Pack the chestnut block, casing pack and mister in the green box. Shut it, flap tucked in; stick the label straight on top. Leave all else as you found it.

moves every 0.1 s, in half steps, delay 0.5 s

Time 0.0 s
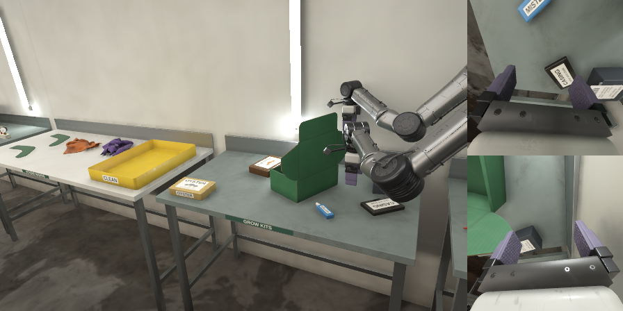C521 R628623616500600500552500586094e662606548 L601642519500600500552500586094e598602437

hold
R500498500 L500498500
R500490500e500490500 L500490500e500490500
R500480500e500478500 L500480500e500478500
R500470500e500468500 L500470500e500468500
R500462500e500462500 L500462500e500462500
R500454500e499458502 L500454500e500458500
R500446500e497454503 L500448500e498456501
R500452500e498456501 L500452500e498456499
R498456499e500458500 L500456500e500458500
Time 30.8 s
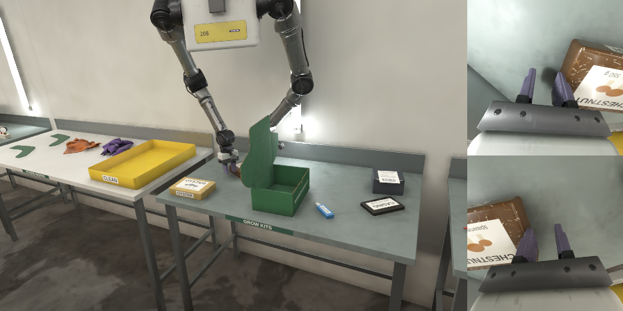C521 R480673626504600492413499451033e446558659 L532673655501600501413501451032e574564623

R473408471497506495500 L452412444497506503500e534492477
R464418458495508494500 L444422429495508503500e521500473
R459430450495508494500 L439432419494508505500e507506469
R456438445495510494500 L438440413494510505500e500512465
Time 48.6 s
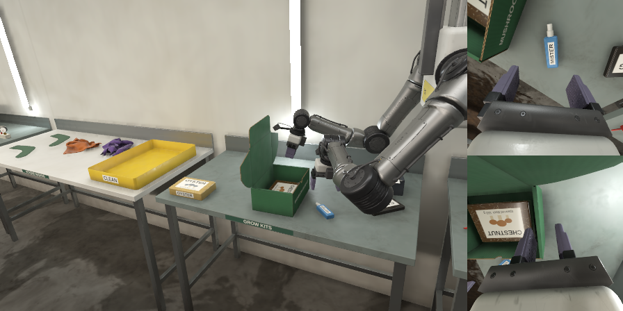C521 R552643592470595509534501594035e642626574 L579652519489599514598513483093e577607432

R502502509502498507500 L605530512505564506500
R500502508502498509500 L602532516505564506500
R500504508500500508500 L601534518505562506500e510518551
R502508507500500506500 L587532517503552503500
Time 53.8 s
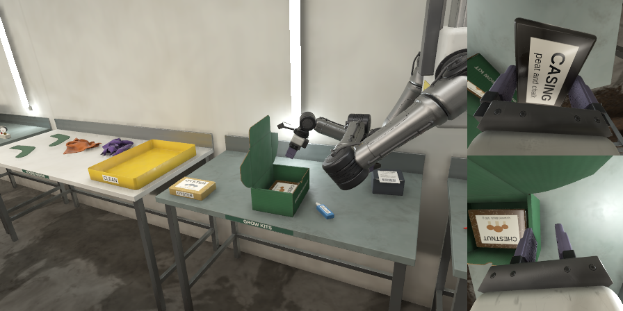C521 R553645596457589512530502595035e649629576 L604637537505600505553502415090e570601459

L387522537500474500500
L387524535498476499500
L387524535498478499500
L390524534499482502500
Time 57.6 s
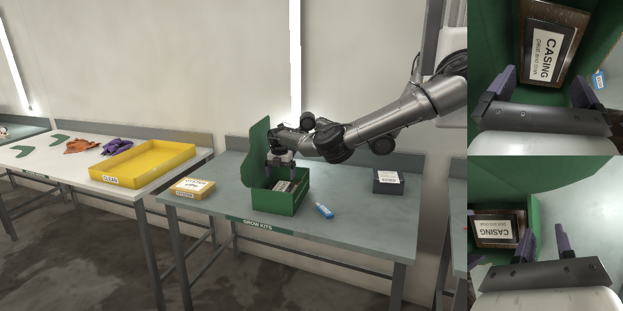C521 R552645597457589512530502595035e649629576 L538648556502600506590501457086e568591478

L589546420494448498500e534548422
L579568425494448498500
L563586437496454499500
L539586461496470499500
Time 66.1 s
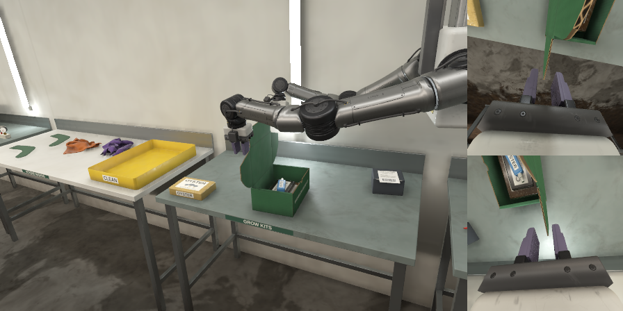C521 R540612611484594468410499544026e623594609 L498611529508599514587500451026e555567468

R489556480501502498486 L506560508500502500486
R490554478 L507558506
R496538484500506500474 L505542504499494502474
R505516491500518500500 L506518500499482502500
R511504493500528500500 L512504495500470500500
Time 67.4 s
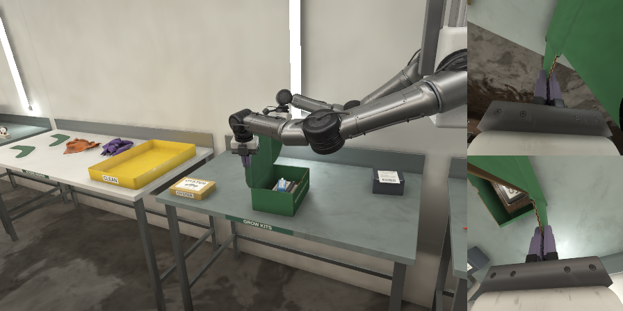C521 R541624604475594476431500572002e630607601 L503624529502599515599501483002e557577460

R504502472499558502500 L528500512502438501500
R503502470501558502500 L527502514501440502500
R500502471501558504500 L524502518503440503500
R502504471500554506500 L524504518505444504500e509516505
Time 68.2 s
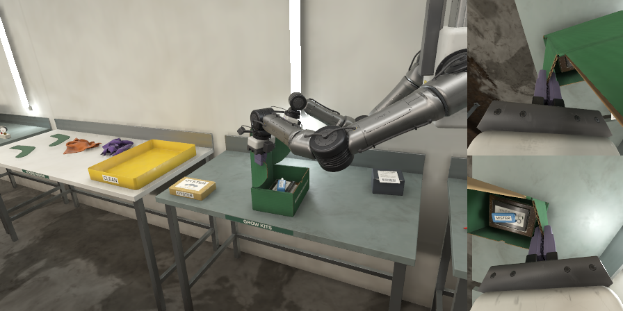C521 R545624593464593506514499599002e634619584 L515624532487598512573501569002e561587456

R533538479517510543500 L538536484522490538500
R537546480522504546500 L539546480524496545500
R541554483527500550500 L537554480525500549500
R538560486527498550500 L533558481524502551500
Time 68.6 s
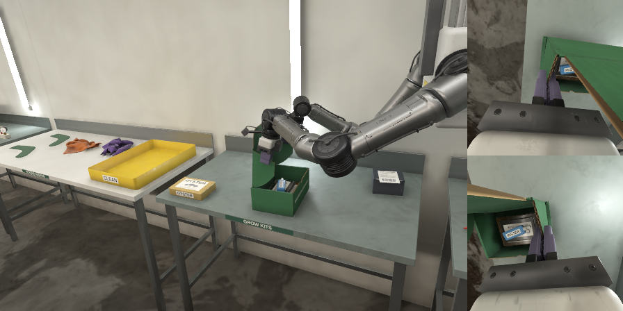C521 R547626587458588522546500589002e640625574 L521626535474596513544500590002e564593452

R530562490526498547500 L528562483523502549500
R521558492522498544500 L520558487520502544500e560546468
R514548496519498535500 L513548491516502536500e547536481
R507532496512498522518 L506532495510502522518
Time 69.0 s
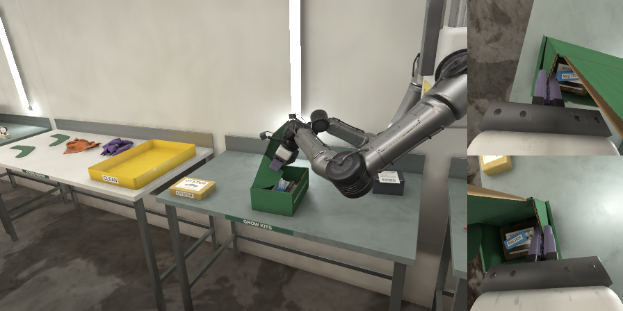C521 R554634582433565537551504586003e665635569 L529634532444579526539497592002e574605438

R503516497 L502516499
R501506498500500500500 L500506500502500501500
hold
L500502500
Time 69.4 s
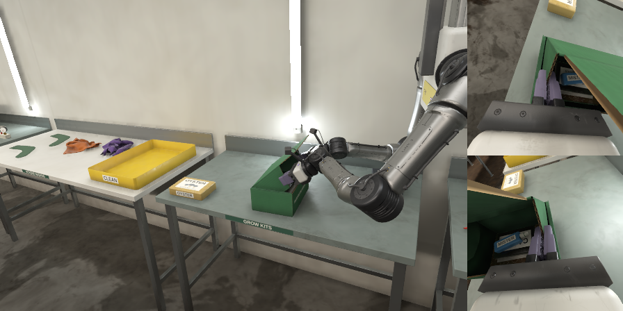C521 R560646580416529545548505588002e681638561 L535646529421548538542496591002e587616431

hold
hold
hold
hold
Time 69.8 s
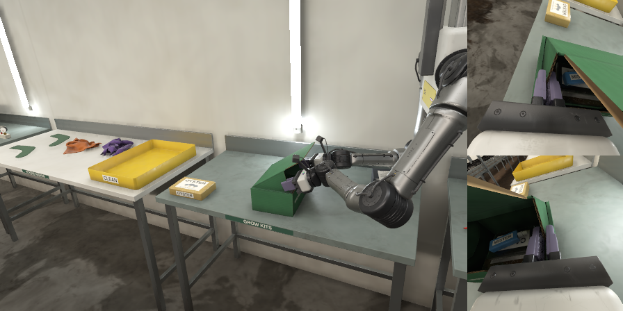C521 R561649579413521545547505588017e683638558 L535649528418540540542496590013e589617430

R523494492502498499503 L520488487498500501506
R547488481505496497500 L545474476495500503500
R570486469 L567470466496502501500
R577480467502498499500 L571466465496502501500e515496456
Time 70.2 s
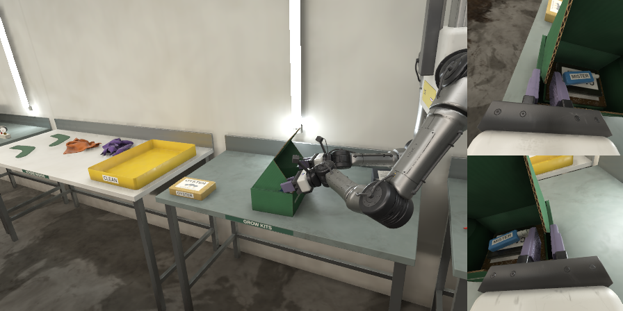C521 R561649579414522545547505588021e683638558 L535649528418541540542496590020e589617430

R560474489500502492500 L554462481493504502500e502490473
R538468520499506481496 L534460504487510502500
R509460553497506468500 L519450527475518505500
R491456572494506457493 L516438536467524507500
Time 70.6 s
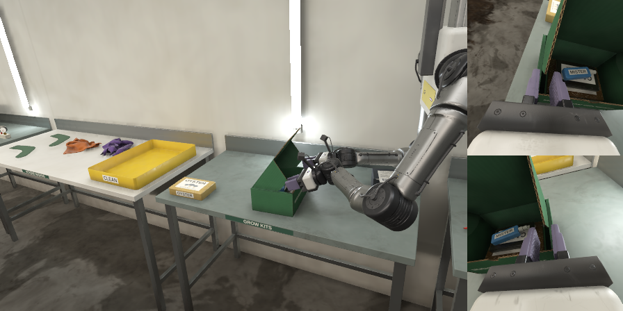C521 R570647575413522544546502589024e692638557 L544645524418541540543498590027e591618424

R474452580492502452500e412498593 L514428544458530506500e437460542
R462454578486496448496 L513422548452534507500e426450553
R452458569484488449500 L513422548450536506500e428442560
R447464557482482455496 L512426545450538506500e434438562
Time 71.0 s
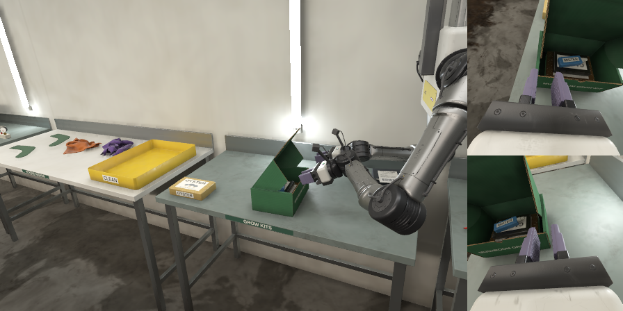C521 R580640578418534546548496588023e698637563 L553636523420544542550509586026e589615422

R445472544481476459500 L513428539450538506500e437432563
R440476534482470463493 L512430537453536505500e443428564
R437478523483462468500 L511434534453536505500
R435482514482456470500 L509438532451538504500
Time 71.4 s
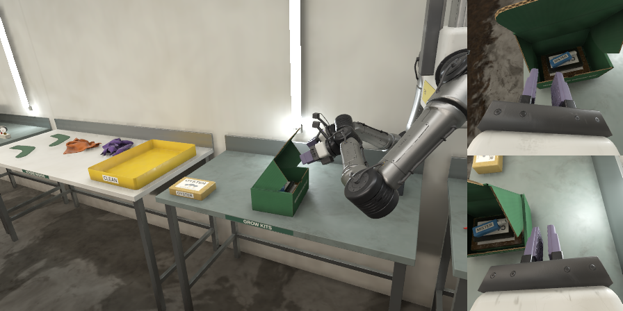C521 R572631595436566540542487590012e676634582 L557620533428555543567538563026e574605433

R434486505485452473500 L506446529453538505500
R430490496488450476500 L503452526453538505500
R435496487491450481500 L493472525455536505500
R442500485492454485500 L482492524461532505500
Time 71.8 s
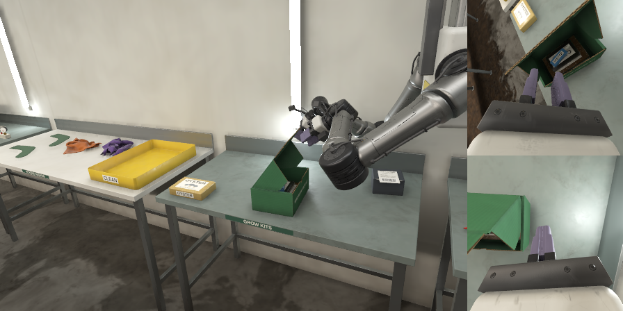C521 R559625603451586517517491598000e653624595 L559604541438567540578558524026e562589447

R462502487495466490500 L475520522474522503500
R480502490499482496500 L471536519487512500500
R495504494501494498500 L482530511
hold
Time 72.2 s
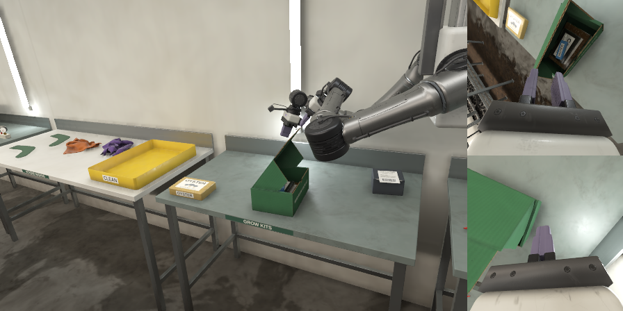C521 R544623602467594493479500598000e635611600 L559595547445578530576562480026e556574458

hold
L498500499500500500500
hold
L498502499500500500497
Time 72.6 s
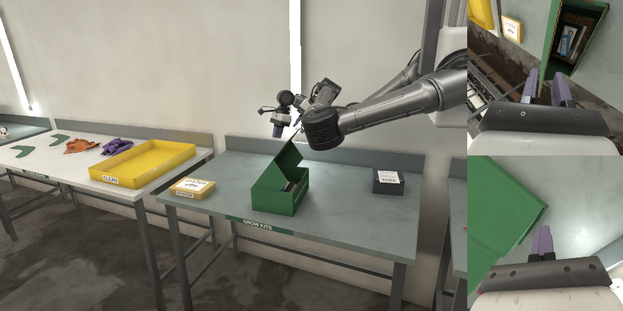C521 R539623600473595486463504593000e628605600 L554600551447581526572559464026e556572461

L488516505
R498500499500498500500 L478532510499500498485
L478536512
L481530509500500500479
L488516505500500500500
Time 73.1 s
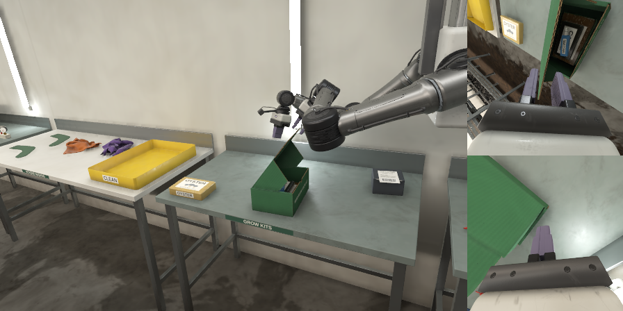C521 R539623600473595486463504593000e628606600 L554600551447581526572559464026e555572461

L498504501
hold
L500504500499500502500
R496500493 L504508499505500512500
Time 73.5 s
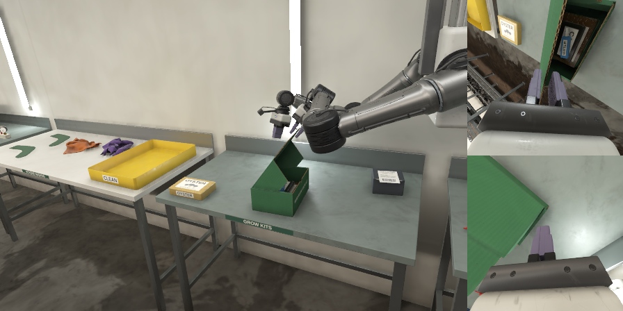C521 R538623600473595485462504593000e628605600 L550606553448581526573558464008e556575461

R493500483 L509514497512500524500
R489502474 L512520493518500539500
R485502466 L515526492523500549500e510530486
R478502448 L512528493526500554500
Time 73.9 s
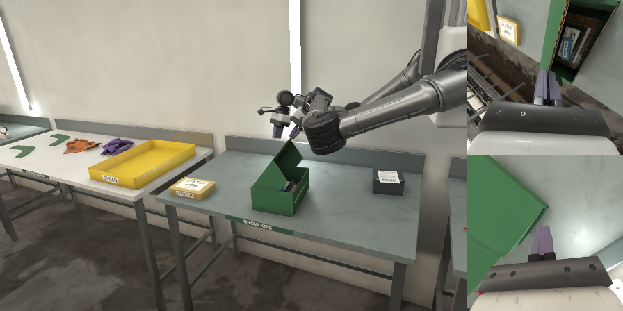C521 R538623600473595485462504593000e628605600 L549607553448581526573558464002e557575461

R471502429 L510530495526500554500
R468504417 L507530496525500556500
R469506416 L505530497527500556500e523542507
R473508417 L504530499527500556500e523538513
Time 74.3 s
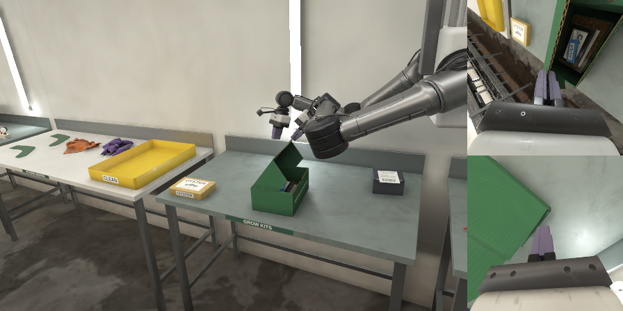C521 R537624596473595485462504593000e626605597 L551610552432565533558576471002e558580458

R477510422 L500530500526500554500e524538518
R489510440 L496528501524500551500e524534524
R499512460 L493526504524500547500
R503510476 L493520504520498539500
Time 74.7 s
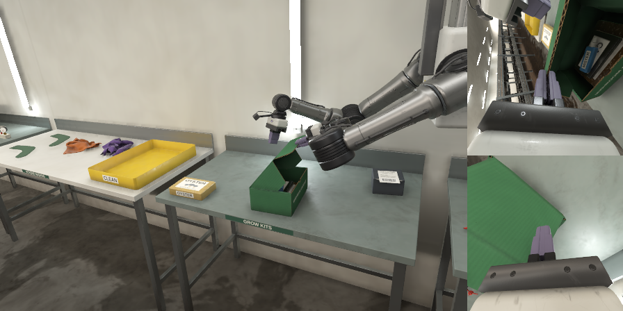C521 R530625580473595485462504593000e620605588 L554616551413527542524596488003e562589458

R504508480 L495516503516498532525
R502504488 L497508503509500519500
hold
hold
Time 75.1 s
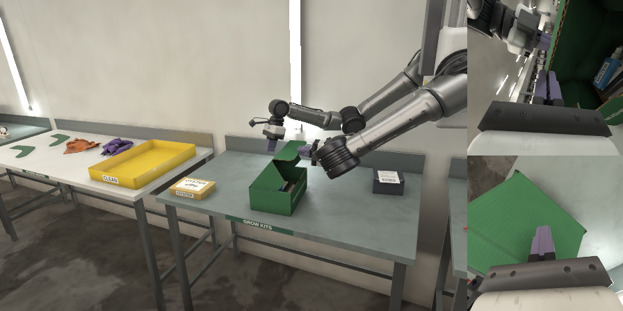C521 R527627565473595486462504593000e617605580 L554623551411484544486599507003e568597462

hold
hold
L500500500
hold
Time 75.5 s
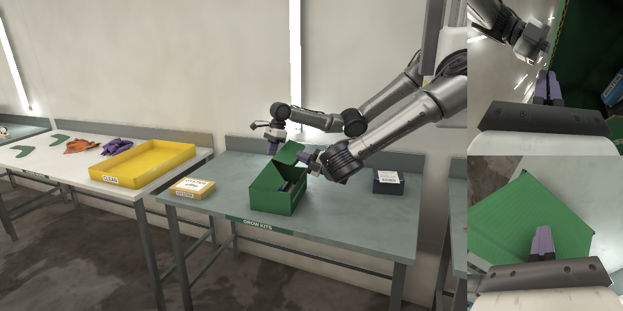C521 R528628562473595486462503593000e618606579 L553626551416464541468593516003e571600465

L500504500
R504502501 L498520501497500495500
R507504498 L495538503493500488506
R512508495 L500546500488498476500e506508495
